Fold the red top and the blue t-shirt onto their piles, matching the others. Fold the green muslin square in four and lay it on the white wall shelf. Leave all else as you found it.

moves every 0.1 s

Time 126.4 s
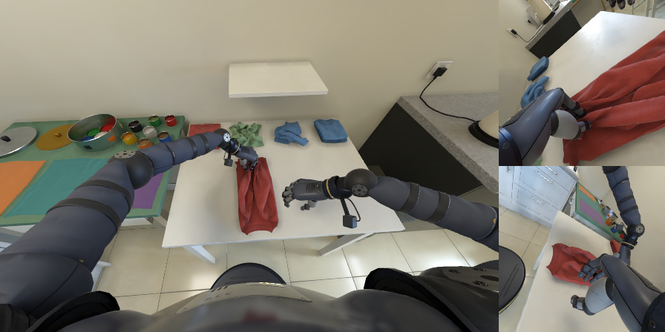C554 R542639309492600502404491528037t515521624i521573625m504573625r487574622l473576610e633577259 L501660364500600500401500486001t519464625i522447626m504449625r487453622l473451609e430583307

hold
hold
Lt501462480i497523489m501507495r500499500l499499500
Lt499477490i498507497m500499498r500493500l498493501
Lt496499498i499495499m500489500r500487501l499485501
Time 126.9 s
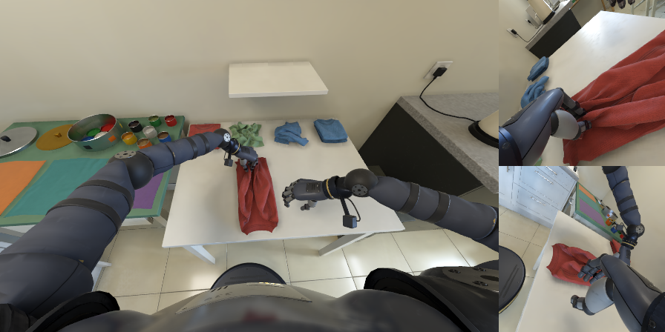C554 R542639309492600502404491528037t515521624i521573625m504573625r487574622l473576610e633577259 L501660364500600500401500486002t519463625i521445627m505448625r487451622l472449609e430583307

Lt496509500i500489499m499487501r500486500l500483500
Lt496512500i500488498m500488500r501491499
Lt497512500i500490498m500493500r500492499l501494499
Lt499504500i500497500m500498500r500495500
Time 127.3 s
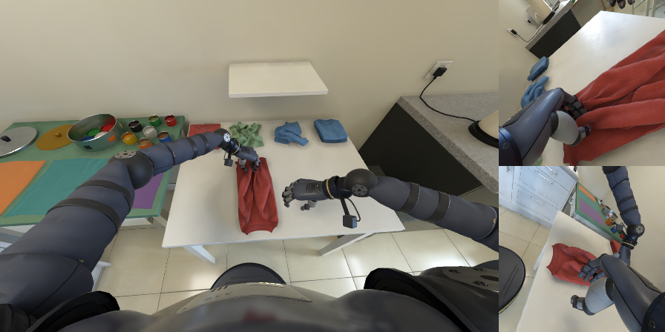C554 R542639309492600502404491528037t515521624i521573625m504573625r487574622l473576610e633577259 L501660364500600500401500486024t515473624i521433625m504434625r488437621l472433609e430583307

Li500501500
Lt501498500l500499500
hold
hold
Rt500502500r500497500l500497500 L500496500t500504500i500496500m500496500r500496500l500496500
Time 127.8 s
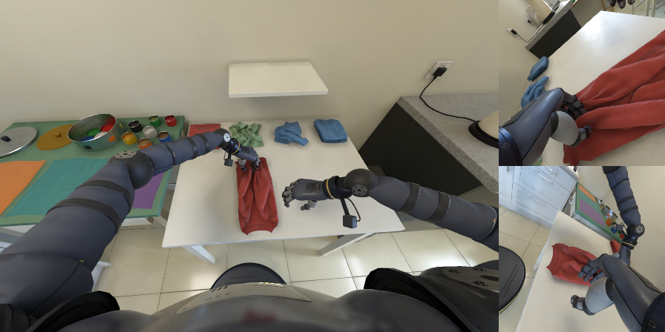C554 R542639309492600502404491528037t515521624i521573625m504573625r487574622l473576610e633577259 L501660364500600500401500486024t515472624i521434625m504434625r487434622l472432609e430583307

Rt500508499i500497500m500498500 L500492500e496492502
R499501500t500502500m500497500l500498500 L499486500500499500500e493488503
R499501500500501500500t500506499m500498500l500499500 L499482499e490486502
R499502499t501512497i500494499m500496499 L499480498500499500500
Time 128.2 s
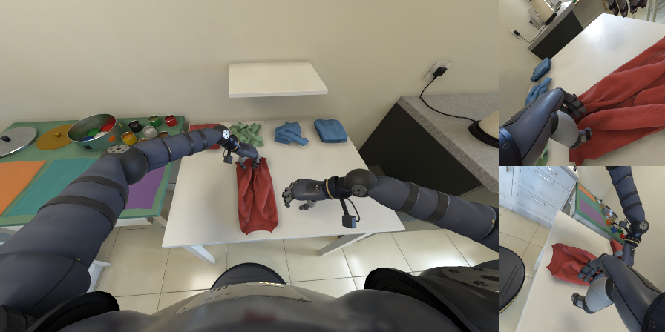C554 R541639309492600502405491529030t515525624i521570625m504571625r487571622l473573610e633577259 L501654364500600500401500485032t515476624i521430625m504430625r487430622l472428609e427579308

R498502499500501500500t500498500i500499500m500499500 L499481498500499500500
R497502499500502500500i500501500 L498483497500498500500
R497502500500502500500 L498486497500498500500
R497502499500502500500 L497490495500496499500
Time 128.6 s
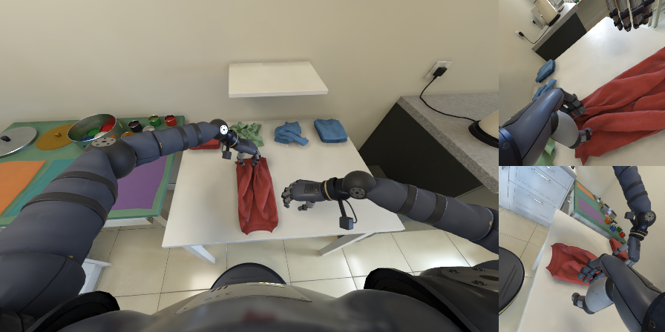C554 R541640309492600502405491531029t515526624i521569625m504570625r487571622l472573610e633578259 L500647363500600500401500483032t515477624i521430625m504430625r487430622l472428609e423574308

R497502499500503501500 L496492491500494498500
R496502498501504501500 L493493485501492498500
R494502498501504501500 L491494479501492498500
R493503497500504500500 L490495473500492498500e475479494
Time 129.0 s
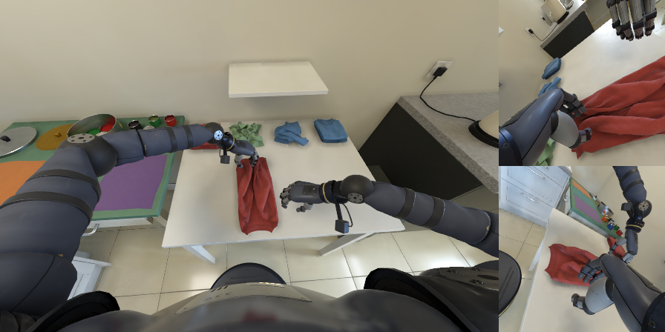C554 R539641308490599504407490536031t515524624i521570625m504570625r487571622l472573610e632580259 L497644357502600502404503472032t515477624i521430625m504430625r487430622l472428609e413569306

R493504497500504500500 L489496469500492499500e477476494
R493504497501504501500 L489495466500491499500
R493504497501503501500 L490496463500491498500
R493503497500503501500 L491497462500492498500
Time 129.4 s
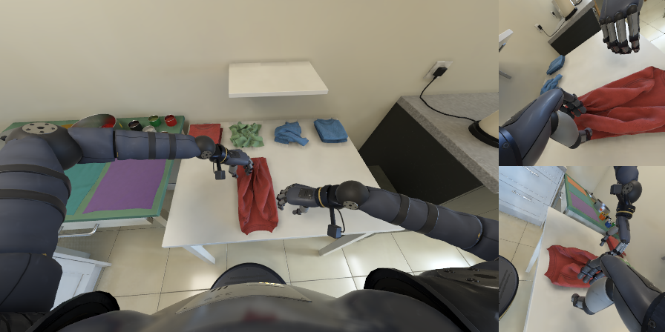C554 R536642307490599505409489541031t515524624i521570625m504570625r487571622l472573610e631583258 L493642343504600503408505460032t515477624i521430625m504430625r487430622l472428609e403559303

R492503497500504501500 L492498463500492498500
R492505497501504500500 L494499467500491498500
R493505497501504500500 L496499470500491498500
R493505498500504501500 L499500472501493498500
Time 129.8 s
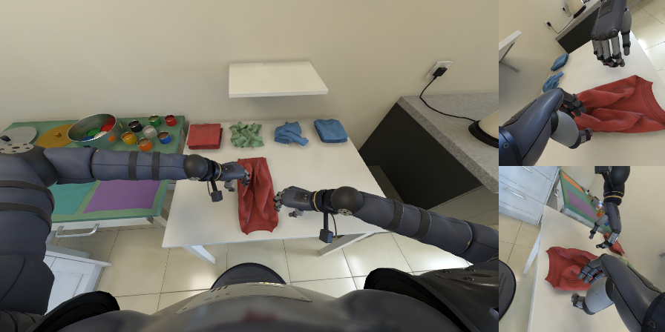C554 R533644306490599506412488545031t515524624i521570625m504570625r487571622l472573610e630587257 L491641329507600504413508451032t515477624i521430625m504430625r487430622l472428609e393567295

R494505498500504501500 L501502474501494499500
R494506498500504500500 L502504476501494499500
R493506498500503500500 L502506477501494499500
R494507498500503500500 L502509478501494499500
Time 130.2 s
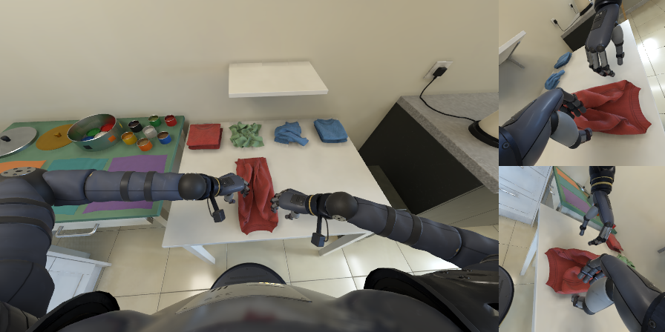C554 R530646305489599506415487550031t515524624i521570625m504570625r487571622l472573610e627592256 L491642319509599506419511443032t515477624i521430625m504430625r487430622l472428609e390577288

R494507499501504500500 L503511478501495499500
R494507499501504500500 L505513478500495499500
R494508498500504501500 L506513479500495499500
R495508498500503501500 L506514480501495499500e505521491
